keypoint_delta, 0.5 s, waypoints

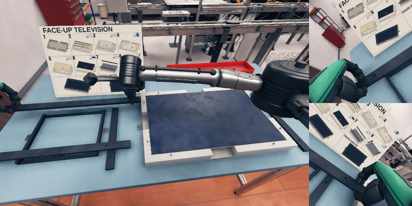R -83 371 384, 0 100 5, -12 -5 99, 21, tips 15 28 124, 24 63 126, 7 64 125, -10 43 56, -22 42 51. L -510 371 334, 0 100 6, 12 6 -99, 21, tips 15 -29 124, 23 -65 125, 7 -65 125, -10 -42 56, -22 -42 51. Base. Head -6 40. Camera 445, 1 72 69, 100 -1 0

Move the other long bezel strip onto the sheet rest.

R455553489498498514500500485t501520494i498488496m499492497r501499500l501499501 L455552489497500513501502484t502482495i499508498m499510496r500501500l501501501 B500501500 E500499
